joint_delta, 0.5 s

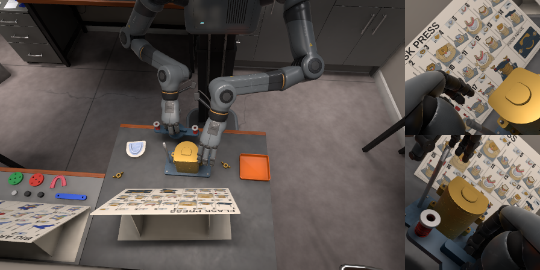R joints -11 38 -34 132 -5 -73 52, 432 -184 122, 2 1 -100, 100 -7 2, 8, tips 17 32 123, 24 57 124, 6 57 124, -14 43 57. L joints 46 28 -65 104 21 -76 62, 548 -57 174, -1 0 -100, -95 31 1, 96, tips 17 11 122, 29 -104 124, 6 -105 124, -18 -105 121. Torso joints 805. Base. Camera 931 -74 926, -50 0 -86, 0 100 0

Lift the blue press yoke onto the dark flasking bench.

R449492482392437641532492t503526490i499487495m500486492r500500500 L546331464358433402658500t500500500i500500500m500500500r500499500 B500500500
